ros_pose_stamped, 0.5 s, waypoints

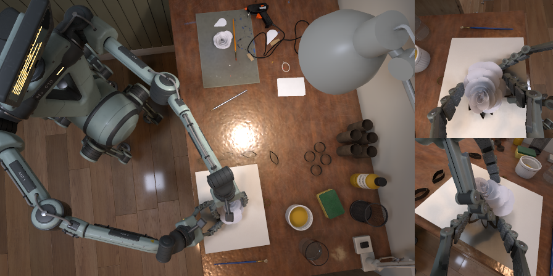R 812 -27 793, 31 60 -74, 89 -46 0, 67. L 844 25 816, 43 -25 -86, -50 -86 0, 91. Camera 690 76 1774, -7 11 -99, 80 61 1
right_pose: {position: {x: 0.8117, y: -0.0267, z: 0.7928}, orientation: {x: -0.797, y: -0.485, z: -0.306, w: 0.189}}
right_gripper: {position: 0.0670}
left_pose: {position: {x: 0.8445, y: 0.0245, z: 0.8158}, orientation: {x: 0.932, y: -0.251, z: 0.252, w: 0.069}}
left_gripper: {position: 0.0906}

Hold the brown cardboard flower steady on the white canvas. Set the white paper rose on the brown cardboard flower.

right_pose: {position: {x: 0.8119, y: -0.0266, z: 0.7919}, orientation: {x: -0.797, y: -0.486, z: -0.306, w: 0.188}}
right_gripper: {position: 0.0628}
left_pose: {position: {x: 0.8451, y: 0.0251, z: 0.8033}, orientation: {x: 0.932, y: -0.250, z: 0.252, w: 0.069}}
left_gripper: {position: 0.1067}
